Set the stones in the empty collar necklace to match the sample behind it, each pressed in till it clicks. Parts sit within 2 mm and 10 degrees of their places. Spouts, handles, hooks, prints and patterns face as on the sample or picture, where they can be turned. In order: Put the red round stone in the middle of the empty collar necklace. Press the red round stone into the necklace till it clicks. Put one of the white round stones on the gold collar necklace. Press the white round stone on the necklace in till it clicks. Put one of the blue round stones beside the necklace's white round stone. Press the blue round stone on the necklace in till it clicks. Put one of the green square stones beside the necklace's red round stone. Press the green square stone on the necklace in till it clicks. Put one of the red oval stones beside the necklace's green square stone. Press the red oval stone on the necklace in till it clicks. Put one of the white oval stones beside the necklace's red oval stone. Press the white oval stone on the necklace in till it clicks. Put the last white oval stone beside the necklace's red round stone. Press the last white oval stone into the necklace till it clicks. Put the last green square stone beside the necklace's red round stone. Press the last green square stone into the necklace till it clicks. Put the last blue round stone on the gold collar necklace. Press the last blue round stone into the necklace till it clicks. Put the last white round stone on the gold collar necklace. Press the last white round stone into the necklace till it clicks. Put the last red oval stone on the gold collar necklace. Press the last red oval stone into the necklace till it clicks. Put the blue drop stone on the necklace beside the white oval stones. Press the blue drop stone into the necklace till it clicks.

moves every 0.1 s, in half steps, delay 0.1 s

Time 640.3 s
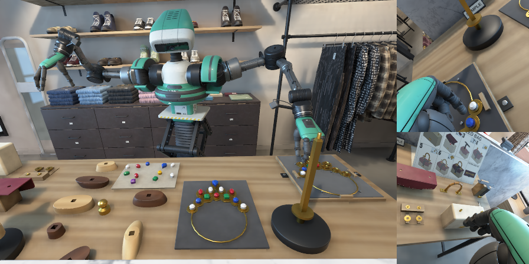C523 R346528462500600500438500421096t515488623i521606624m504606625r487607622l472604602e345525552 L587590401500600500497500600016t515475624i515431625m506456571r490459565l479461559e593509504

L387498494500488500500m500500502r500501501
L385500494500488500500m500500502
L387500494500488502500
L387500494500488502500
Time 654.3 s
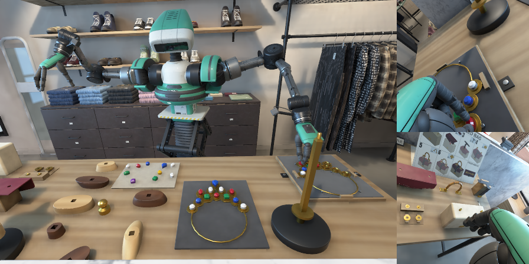C523 R345529462500600499438500421096t515488623i521606624m504606625r487607622l472604602e345525552 L595598407501600498491502600000t515463624i516443625m507456572r490460564l479461557e593509505

Lm500500497l500499498
Lm500500497
L504532502r500499498
Lr500499499
Lm500500501r500499500
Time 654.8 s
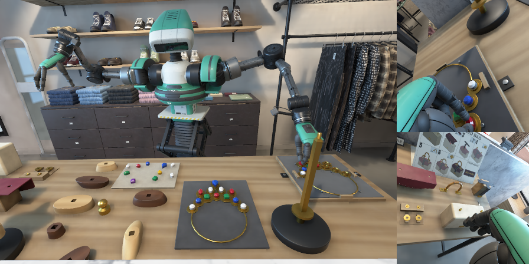C523 R345529462500600499438500421096t515488623i521606624m504606625r487607622l472604602e345525552 L595598407501600498491502600000t515462623i516443625m507456568r490459561l478460555e593509505

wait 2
L504524502
L504512504
L504492502
L502470502t501496499i501505499
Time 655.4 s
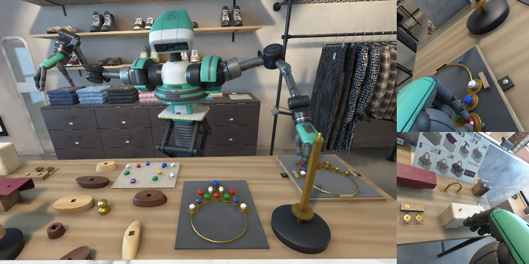C523 R345529462500600499438500421096t515488623i521606624m504606625r487607622l472604602e345525552 L595598408500600499491501600000t515462623i516443625m507456569r490459561l478460555e593509505

L496458500t500499500i500502500
L484460497t499508501i499493501m500500502r500500502l500500501
L465476491500502500500t499514501i498487501l500500502e502504500
L444492481500506500500t500514501i499487501e503510488
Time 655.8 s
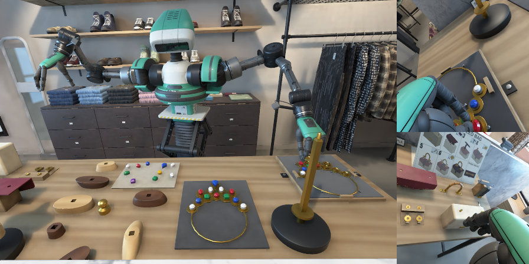C523 R346528462500600500438500421096t515488623i521606624m504606625r487607622l472604602e345525552 L594591408500600500491501600000t515461623i516444625m507456569r490459561l478460555e593507508

L419500473500508500500t500510501m499500502r500500502l500500502
L401502473502510500500r500500502
L391500471502510500500m500500502
L389498474500510500500m500500502r500501501l501500501
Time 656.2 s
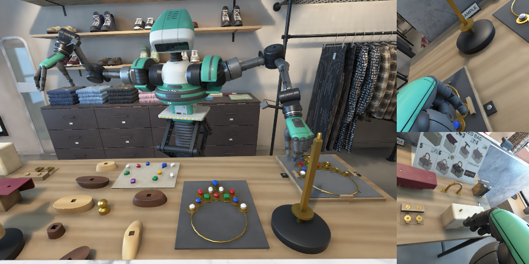C523 R346528462500600500438500421096t515488623i521606624m504606625r487607622l472604602e345525552 L579591403500600500496500600016t515475624i516432626m506456572r490459564l478460558e593509504

L390500480500510500500r500501501
L390500484500510500500
L390500488500510502500r500500501l500501501
L393500489500510502500
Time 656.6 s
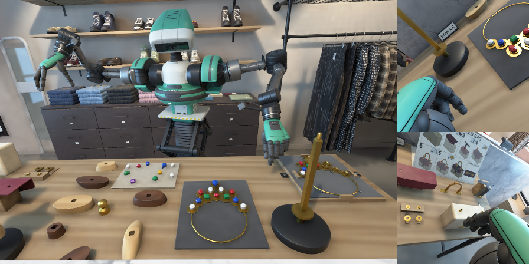C523 R345528462500600500438500421096t515488623i521606624m504606625r487607622l472604602e345525552 L557591398501600500503500600017t515475625i516431626m506456574r490460565l479460559e593516495

L395500495500510500500
L396498499500510500500
L398498503500510500500
L398500505500512500500
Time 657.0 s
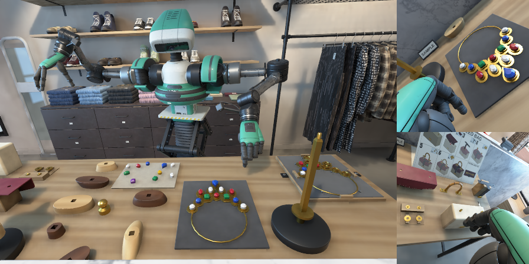C523 R345529462500600500438500421096t515488623i521606624m504606625r487607622l472604602e345525552 L535590397500600500510500600017t515475625i516431626m506456574r490460566l478461559e592525485

L400500509498512500500
L401500515500510500500
L403500519500510500500
L404500523500510500500e462544451
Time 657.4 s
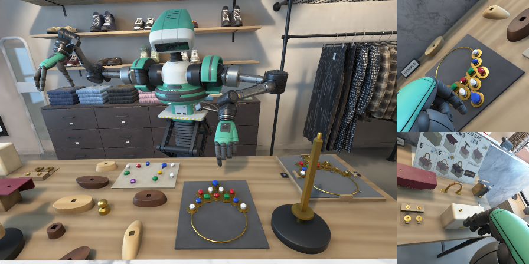C523 R345529462500600500438500421096t515488623i521606624m504606625r487607622l472604602e345525552 L515591398500600500517500598017t515475625i516431626m506456574r490460566l478461559e587537475

L406500526500510500500
L406500530500510500500
L409500534500510500500
L409500538500510500500
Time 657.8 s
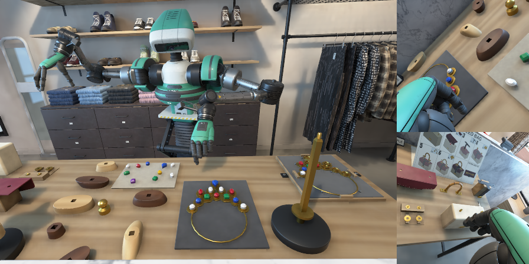C523 R345529462500600500438500421096t515488623i521606624m504606625r487607622l472604602e345525552 L495591403500600500524500597017t515475625i516431626m506456574r490460566l478461559e578546466

L415504542500510500500
L423512541500510500500
L439520534500508500500
L454524526500506500500e469520485
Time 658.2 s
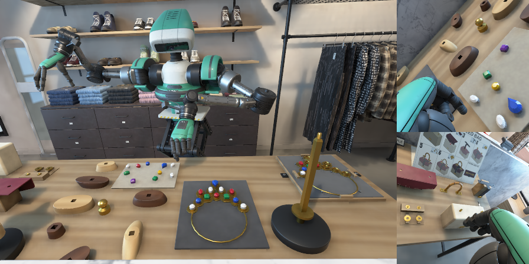C523 R345529462500600500438500421096t515488623i521606624m504606625r487607622l472604602e345525552 L478592411500600500531500595017t515475625i516431626m506456574r490460566l478461559e567554458

L475522516e483510491
L489516507
hold
hold
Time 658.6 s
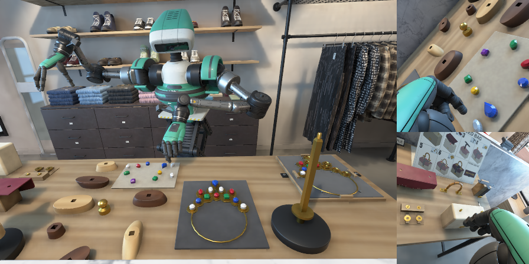C523 R345529462500600500438500421096t515488623i521606624m504606625r487607622l472604602e345525552 L471596415500600500533500594017t515475625i516431626m506456574r490460566l478461559e563557456

hold
L502508500500506500500
L502518498500512500500
L502524498500512500500
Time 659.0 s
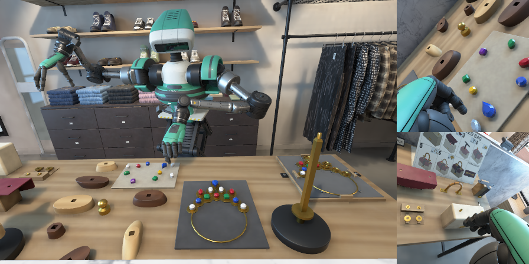C523 R345529462500600500438500421096t515488623i521606624m504606625r487607622l472604602e345525552 L471597415500600500535500594017t515475625i516431626m506456574r490460566l478461559e563557456

L502524500
L500522500500504500500
L500518500
L500510500
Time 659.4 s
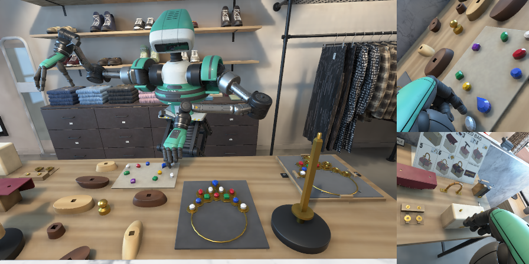C523 R345529462500600500438500421096t515488623i521606624m504606625r487607622l472604602e345525552 L471602415501600500540499592017t515475625i516431626m506456574r490460566l478461559e564558458

L500506500
Li499499500
hold
Lt500496500i499503500
L502506500t501494500i500505500
hold
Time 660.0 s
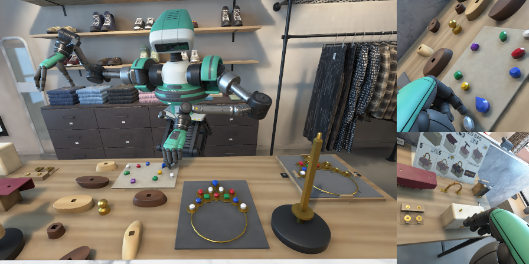C523 R345529462500600500438500421096t515488623i521606624m504606625r487607622l472604602e345525552 L471603415500600500540500591016t514475625i515432625m506456574r490460566l478461559e564558458

Lt501494500i501506500
Lt500495500i501507500
Lt500495500i501507500
Lt500498499i500505499
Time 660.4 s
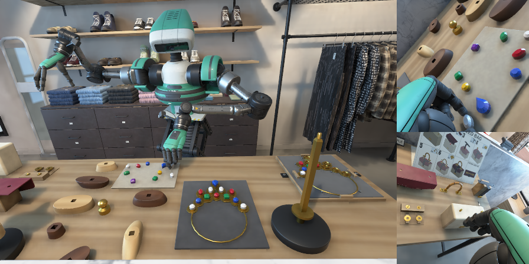C523 R345529462500600500438500421096t515488623i521606624m504606625r487607622l472604602e345525552 L471603414500600499540501591009t515469625i515434626m506456574r490460566l478461559e564558458

Lt501494498i501509497m500501498r500500498l501500499
Lt501493497i501510496m500500497r500500497l501500497
Lt501491498i502511497
Lm500500497r500500497
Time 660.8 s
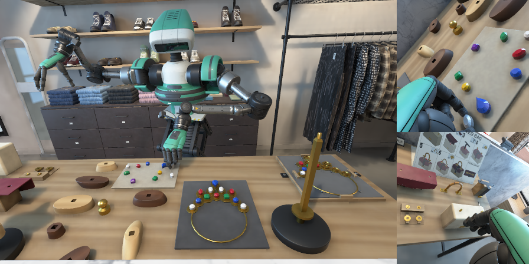C523 R345529462500600500438500421096t515488623i521606624m504606625r487607622l472604602e345525552 L471603414500600499540501592007t515468624i515436626m506456573r490460565l479461558e565558458

Lm500500497r500500497l501500498
Lm500500497l501499498
L502504504m500500497r500500497l500499498
L502496504
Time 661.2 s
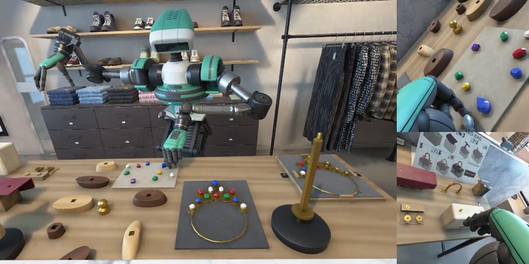C523 R345529462500600500438500421096t515488623i521606624m504606625r487607622l472604602e345525552 L471603414500600499540501592007t515468625i516435626m506456569r490460561l479461555e565558458

L502486502m500500497r500499498l500500498
L502464500
L506446497
L517444490500498500500m500500499r499499499l500499499
